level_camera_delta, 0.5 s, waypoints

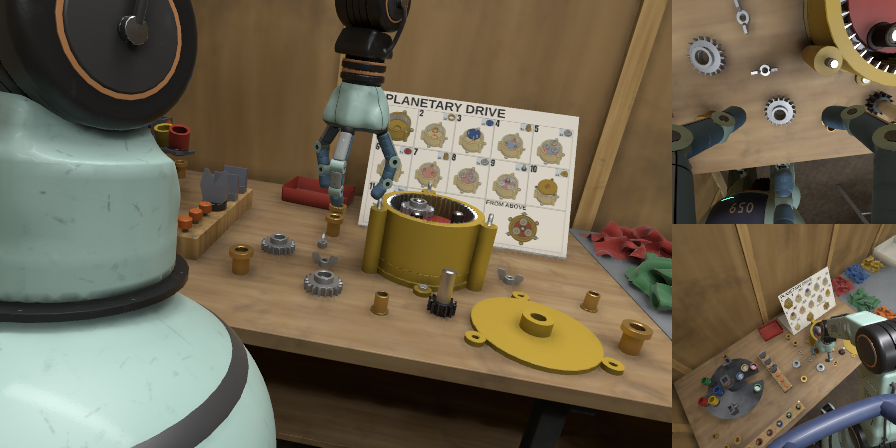R 39 190 657, -1 100 0, 68 1 -73, 75, tips 0 -46 147, 40 22 146, -40 22 146. Base. Camera 342, 4 35 94, 99 -12 0

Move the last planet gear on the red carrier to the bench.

R634500641499551500499t500500500i500500500m500500500 B500500500
